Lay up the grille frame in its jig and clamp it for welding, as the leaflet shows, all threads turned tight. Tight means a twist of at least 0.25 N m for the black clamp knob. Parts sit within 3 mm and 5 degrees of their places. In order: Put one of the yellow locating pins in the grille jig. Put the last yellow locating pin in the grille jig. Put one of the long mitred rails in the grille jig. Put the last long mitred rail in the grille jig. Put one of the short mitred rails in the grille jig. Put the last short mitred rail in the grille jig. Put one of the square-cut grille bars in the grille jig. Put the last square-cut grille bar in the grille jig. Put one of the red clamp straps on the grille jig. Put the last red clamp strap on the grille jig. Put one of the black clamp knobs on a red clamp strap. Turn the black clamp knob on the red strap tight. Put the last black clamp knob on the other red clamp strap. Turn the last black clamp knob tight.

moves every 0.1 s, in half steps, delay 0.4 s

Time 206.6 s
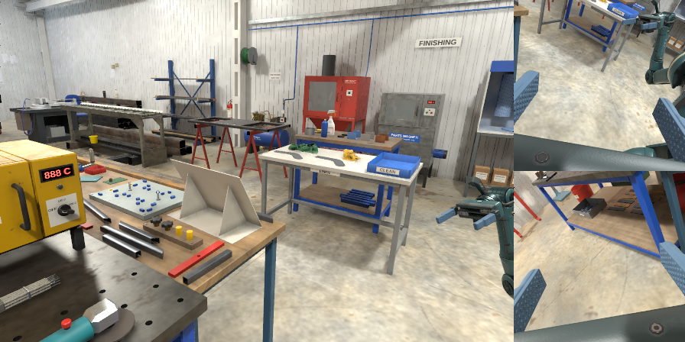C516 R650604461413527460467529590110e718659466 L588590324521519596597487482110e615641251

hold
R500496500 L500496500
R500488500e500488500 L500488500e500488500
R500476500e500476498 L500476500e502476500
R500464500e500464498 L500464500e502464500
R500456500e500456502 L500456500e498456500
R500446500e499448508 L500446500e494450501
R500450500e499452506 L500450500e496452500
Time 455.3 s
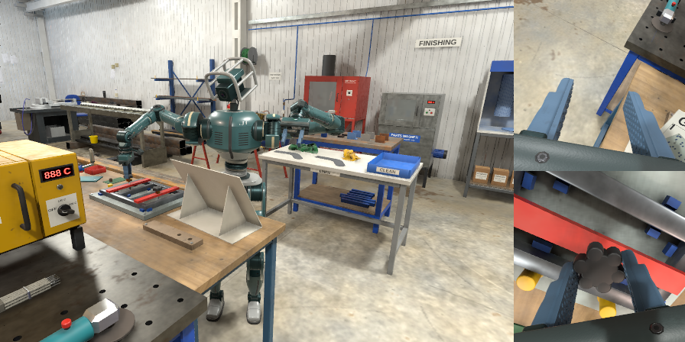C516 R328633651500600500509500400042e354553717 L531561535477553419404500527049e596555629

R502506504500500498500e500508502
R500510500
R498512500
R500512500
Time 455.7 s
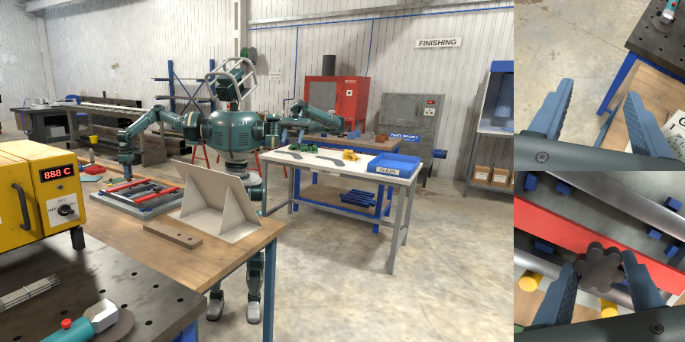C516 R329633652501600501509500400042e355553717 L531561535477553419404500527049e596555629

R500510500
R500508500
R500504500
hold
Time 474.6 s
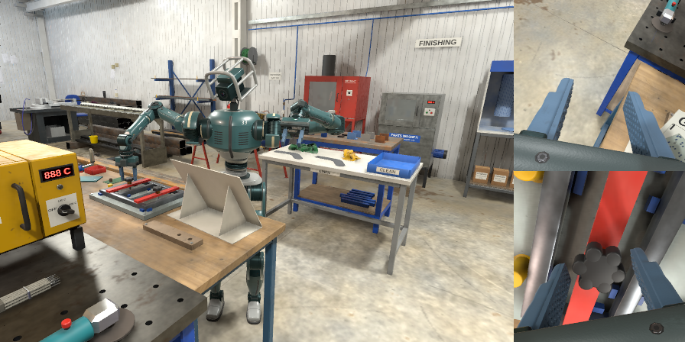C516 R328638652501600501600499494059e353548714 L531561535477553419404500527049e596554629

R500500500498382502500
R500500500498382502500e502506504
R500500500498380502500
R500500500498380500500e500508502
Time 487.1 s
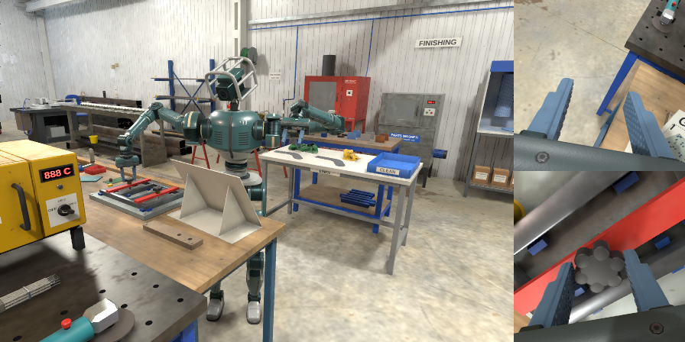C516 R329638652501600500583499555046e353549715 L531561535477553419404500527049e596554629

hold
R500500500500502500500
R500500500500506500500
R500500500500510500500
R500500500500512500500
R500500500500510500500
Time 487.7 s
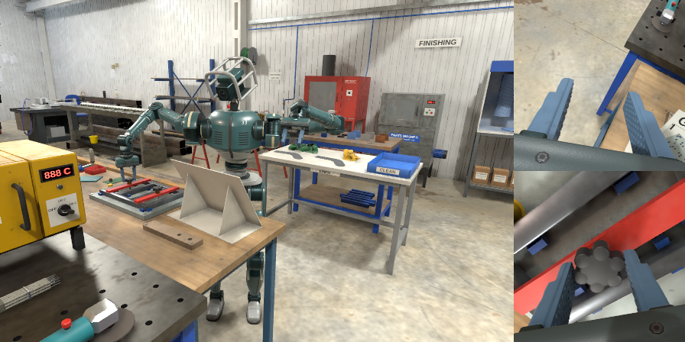C516 R329638652501600499583499556046e353549715 L531561535477553419404500527049e596554629

R500500500500508500500
hold
hold
R500500500500506500500
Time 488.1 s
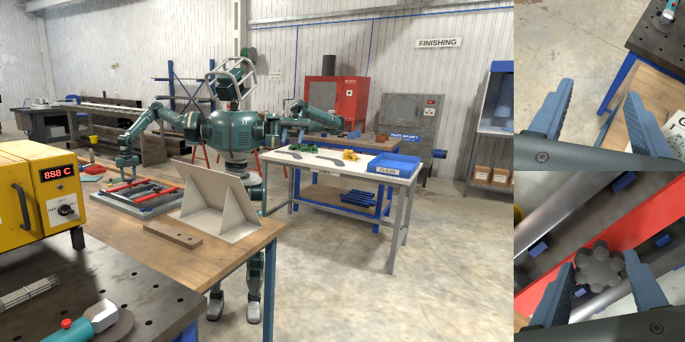C516 R329638652501600499585499552046e353549714 L531561535477553419404500527049e596554629

R500500500500508500500
R500500500500510500500
R500500500500510500500
hold
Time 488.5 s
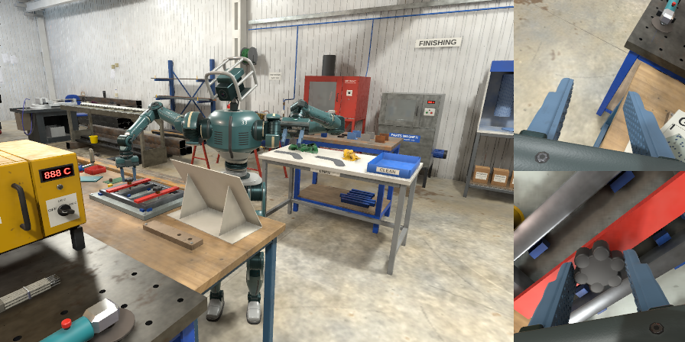C516 R329638652501600499586499550046e353549714 L531561535477553419404500527049e596554629

R500500500500506500500
hold
hold
R500500500500502500515
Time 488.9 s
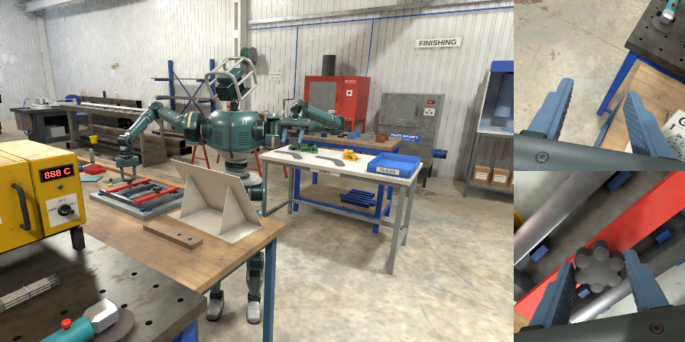C516 R328638652501600499589499546046e353549714 L531561535477553419404500527049e596554629

hold
hold
hold
hold
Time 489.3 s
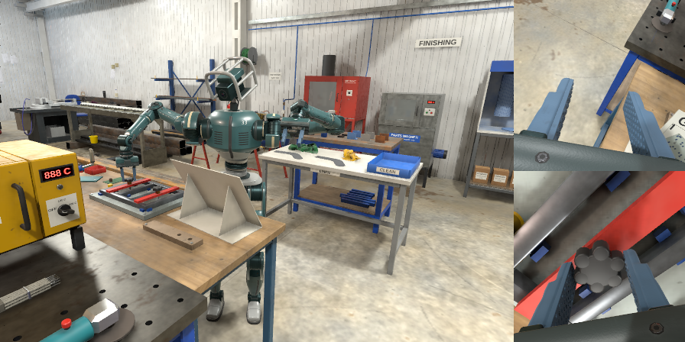C516 R328638652501600499589499545046e353548714 L531561535477553419404500527049e596554629

hold
R500478502
R500450502e516494516
R501422506504494500500e522488521
R501404510506484503508e526480521
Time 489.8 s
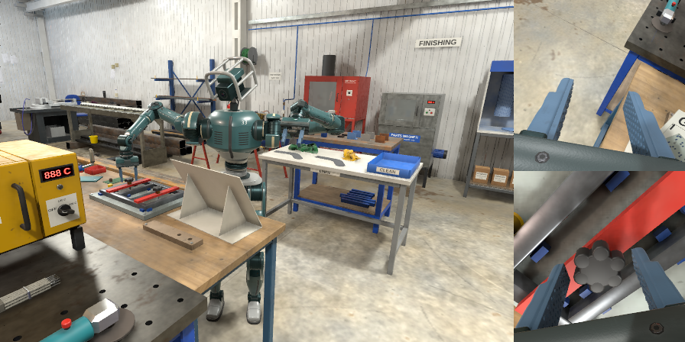C516 R328638652501600499590499545061e353548714 L531561535477553419404500527049e596554629

R500400520509466507500e528476519
R499406528515450512508e528474517
R497418530517446514500e527476513
R497434526515448514503e526484517
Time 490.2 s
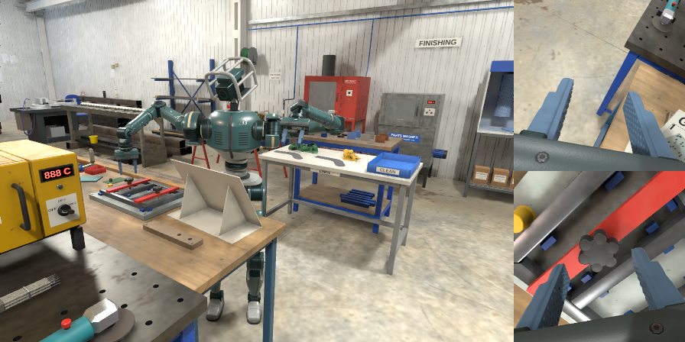C516 R328626653500600501588499547061e356547717 L531561535477553419404500527049e596554629

R498454520511458511500e518506518
R496470514507472507500e508520517
R497486508504486502500e501520510
hold
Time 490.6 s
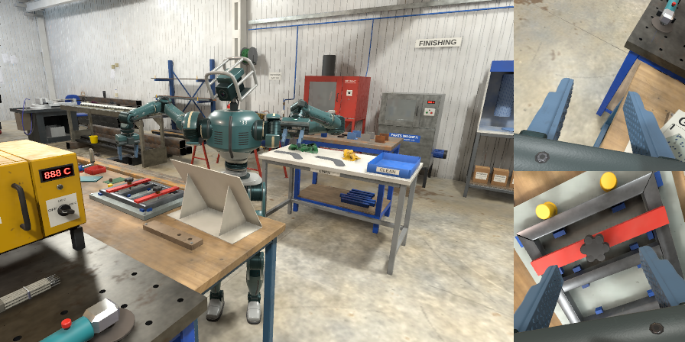C516 R328606658490599509567500575077e362541721 L531561535477553419404500527049e596554629

hold
hold
hold
hold
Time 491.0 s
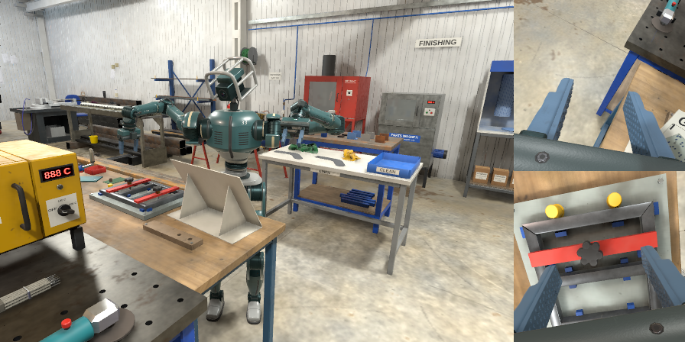C516 R328601661484598511552499586077e365544724 L531561535477553419404500527049e596554629

hold
hold
hold
hold
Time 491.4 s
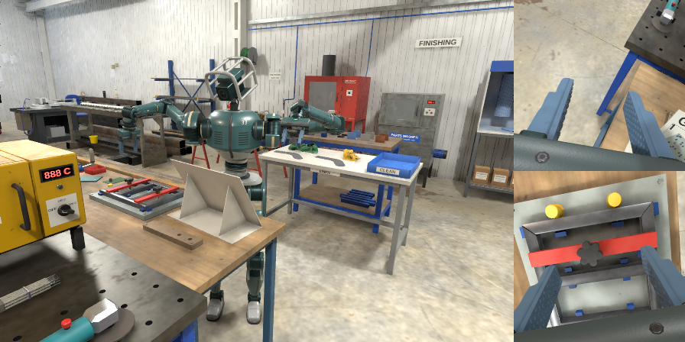C516 R328601661484598511552499585077e365544724 L531561535477553419404500527049e596554629

hold
hold
hold
hold
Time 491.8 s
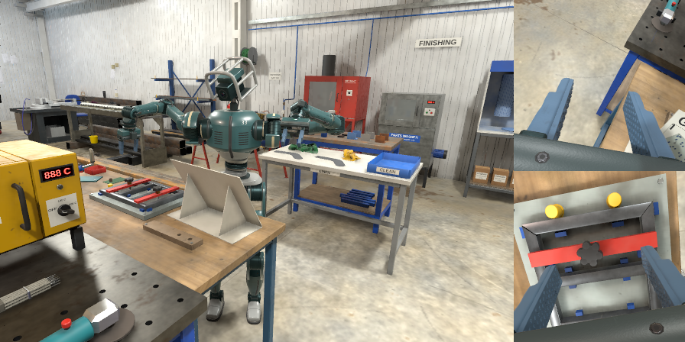C516 R328601661484598511552499585077e365544724 L531561535477553419404500527049e596554629

done
